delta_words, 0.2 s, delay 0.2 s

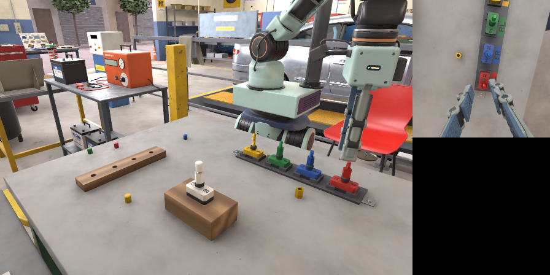R 273 211 451, 0 100 0, 35 0 94, 34. Base. Camera 1201, 0 39 92, 100 1 0

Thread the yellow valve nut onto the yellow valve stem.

R left 40 near 6 ccw 48
